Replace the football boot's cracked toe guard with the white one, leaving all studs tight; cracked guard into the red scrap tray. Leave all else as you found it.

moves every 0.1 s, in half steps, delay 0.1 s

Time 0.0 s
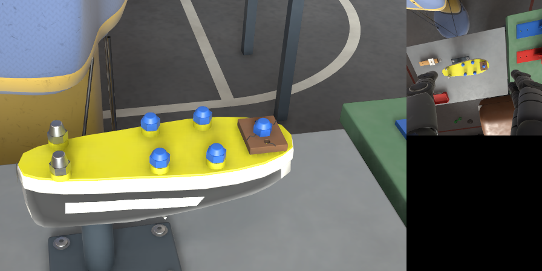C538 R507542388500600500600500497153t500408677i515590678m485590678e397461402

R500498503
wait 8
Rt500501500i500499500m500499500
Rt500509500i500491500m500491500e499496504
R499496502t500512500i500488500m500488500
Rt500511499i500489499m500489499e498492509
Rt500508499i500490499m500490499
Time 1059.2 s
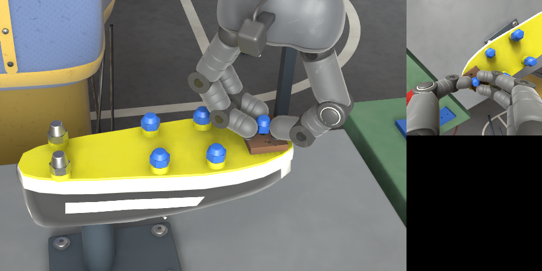C538 R521597381500600500411500546007t500484659i515513660m485514660e416464396

Ri500495500m500501500
R500498503500498500500t500502499i500499499m500500499
R502498501500496500500t500504499i500499499m500499499
R502498501500496500500t500505498i500498498m500497499
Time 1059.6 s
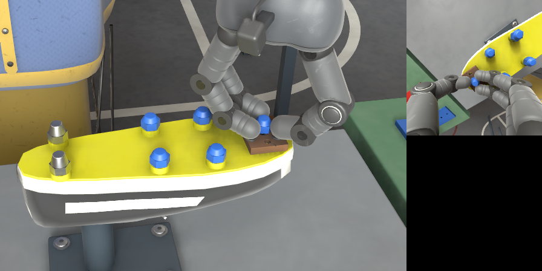C538 R520597381500600500411500545006t500483658i515510660m485513660e416464396

R500498503500496500500t500502499i500499499m500498499
R500498503500496500500t500499500i500499500m500499500
Rt500498500i500501500m500501500
Rt500496500i500502500m500503500
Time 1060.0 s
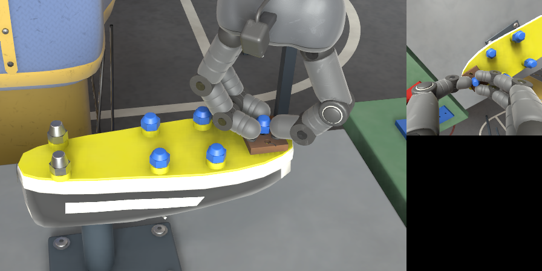C538 R521597381500600500409500543006t500483658i515511660m485513660e417464396

Rt500496500i500504500m500504500
Rt500495500i500505500m500505500
Ri500510500m500506500
Ri500507500
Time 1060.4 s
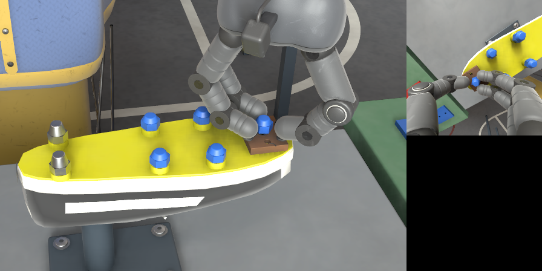C538 R521597381500600500409500543015t500479658i515515660m485517660e417464396

hold
Ri500501500
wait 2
R499498502500504500500e500498503
R499498502500506500500t500505501i500495500m500496501e502498501
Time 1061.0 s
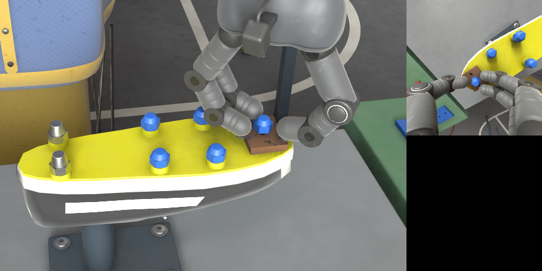C538 R521597381500600500410500543021t500477658i515521660m485520660e417464396

Re500502497
R499498502498502499500t500505500i500495500m500495500
Rt500504500i500495500m500494500
Rt500503500i500495500m500494500
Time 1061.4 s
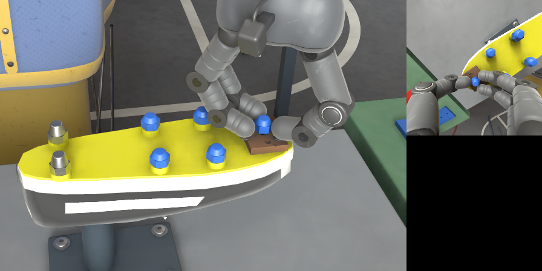C538 R520597381500600500411501545011t500482659i515516660m485516660e416463396

Rt500503500i500495500m500495500
Rt500498500i500495500m500494500
Ri500494499m500494499
Rt500502499i500499499m500498499
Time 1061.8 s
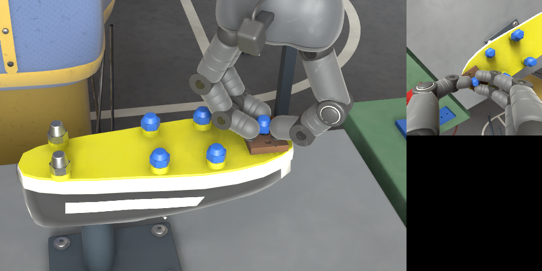C538 R520597381500600500411501545006t500483659i515511661m485511661e416463397

R502498501500496500500t500505497i500499498m500499497
Rt500507497i500499498m500498497
R502498501500496500500t500504498m500497498
Rt500500501i500499500m500498500
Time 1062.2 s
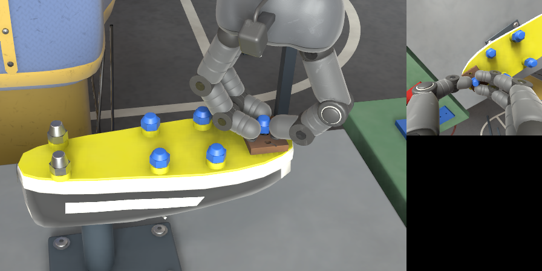C538 R521597381500600500410500544004t500485658i515511660m485511660e416463397

Rt500497501i500500501m500500501
Rt500496501i500502501m500502501
Rt500495500i500503500m500503500
Rt500495500i500505500m500504500
R499498502t500495499i500510499m500510499
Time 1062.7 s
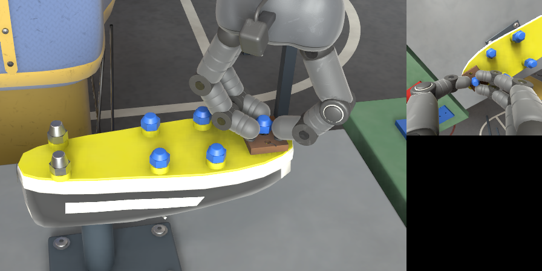C538 R521597381501600500410501543011t500480659i515513661m485513661e416463397

Rt500498500m500510499
Ri500505500m500506499
Rt500501500i500501500m500501500
hold
